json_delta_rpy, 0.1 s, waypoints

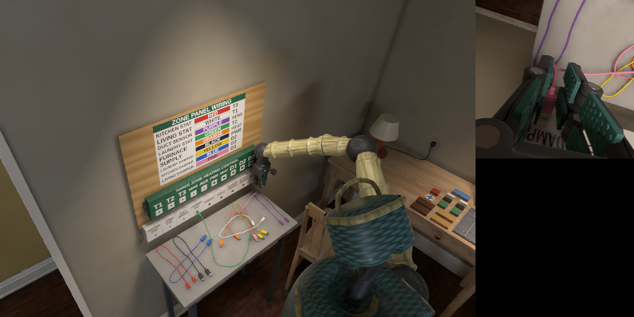R 910 -150 138, 8 -7 -99, -36 93 -9, 15. Camera -235 454 1332, 72 -29 -63, -34 -94 5

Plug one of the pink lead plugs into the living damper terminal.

{"arm": {"position": {"x": 7.0, "y": 1.9, "z": -2.0}, "rotation": {"roll": 0.4, "pitch": -1.3, "yaw": -0.1}, "grip": 0.06}}
